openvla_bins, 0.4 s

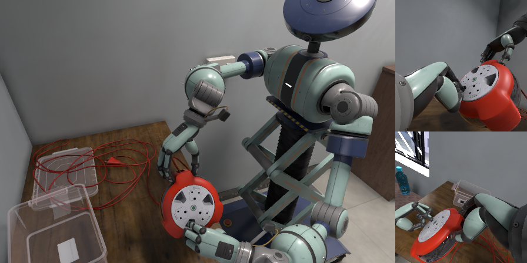R -41 112 703, 10 92 38, -90 25 -36, 49, tips 19 15 124, 21 78 125, 3 79 126, -13 73 122. L -19 244 686, -63 -10 77, 70 34 62, 0, tips 21 -44 80, 17 -47 124, 6 -43 74, -10 -40 66. Camera 708, 1 -82 -57

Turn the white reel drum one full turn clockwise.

128 128 128 128 128 128 91 128 128 128 128 128 128 128 128 128 128 128 128 126 127 127 128 128 128 0 128 128 128 128 127 128 128 128 128 128 128 128
